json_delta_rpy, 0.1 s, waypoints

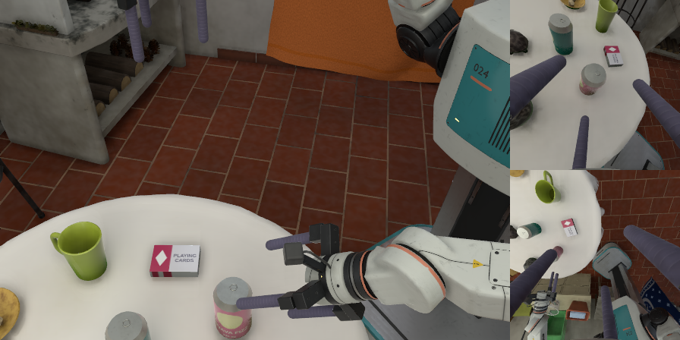R 657 -329 1189, 0 0 -100, 0 -100 0, 116. L 677 33 933, 43 -64 -64, -54 -75 38, 116. Camera 927 354 1577, -40 -60 -69, -84 55 1

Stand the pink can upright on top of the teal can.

{"right": {"position": {"x": -0.1, "y": 0.2, "z": -0.2}, "rotation": {"roll": 0.0, "pitch": -0.1, "yaw": 0.0}}, "left": {"position": {"x": 30.0, "y": -45.9, "z": -47.4}, "rotation": {"roll": 0.4, "pitch": 0.2, "yaw": 0.4}}}
